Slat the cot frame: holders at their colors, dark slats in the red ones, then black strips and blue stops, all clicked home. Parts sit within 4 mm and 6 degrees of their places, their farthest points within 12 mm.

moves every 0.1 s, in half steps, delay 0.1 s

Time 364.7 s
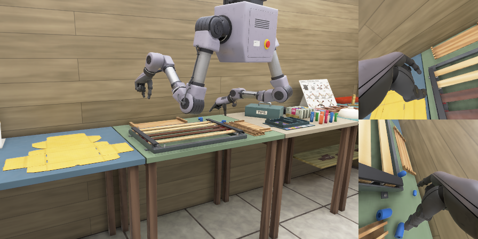C513 R570593723487587548407473524068t515490624i526604625m505541577r489540566l473537559e648547632 L454550621500600500568500427026t515482624i523425625m505457574r489460566l473462559e516551558

R500500500500504500500t500507501i500496501
R502500498496508502500t500511502i499493501
R502502496490516501500t500513501i499490500
R504502494486526503500t500512500i499490500
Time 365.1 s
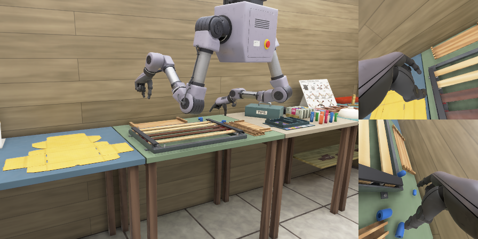C513 R570593723488587548407473526066t515492624i526602626m505543574r489540566l473537559e647547632 L454550621500600500568500427026t515482624i523425625m505457574r489460566l473462559e516551558

R504502494484532505500t500511500i499490500
R506504494482534505500t500510500i499490500
R506502494482534505500t500507500i499490500
R506504494482536505500t500505500i500495500
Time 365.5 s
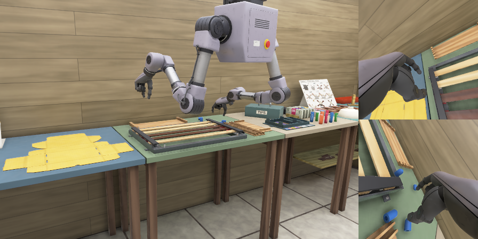C513 R572594722494592539416475548041t515509624i524587626m505543574r489540566l473537559e642548627 L454550621500600500568500427026t515482624i523425625m505457574r489460566l473462559e516551558

R508504494484534505500t500503500i500495500
R508506494484534505500i500496500
R506506494482534505500t500502500
R506508494482534503500t500502500i500496500
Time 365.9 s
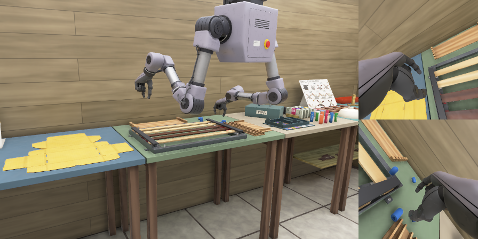C513 R574595720499596527432479571033t515514624i523579626m505543574r489540566l473537559e637550624 L454550621500600501568500427026t515482624i523425625m505457574r489460566l473462559e516551558

R508508496482534503500t500512499i499487498m500500498r500500498l500500498
R508512494482534505500t499500500i500499500m500500501r500500501l500501500
R508514494482534505500i500504500m500500501r500500501l500500501
R508518494484534505500t500495500m500500501r500500501l500500501
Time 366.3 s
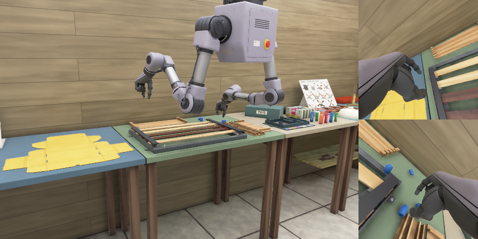C513 R575597718500599514453488588021t515521624i523570625m505543573r489540565l473538558e633551624 L454550621500600501568500427026t515482624i523425625m505457574r489460566l473462559e516551558

R506516496486530503500
R504512498488520501500
R502508498494512502500
hold
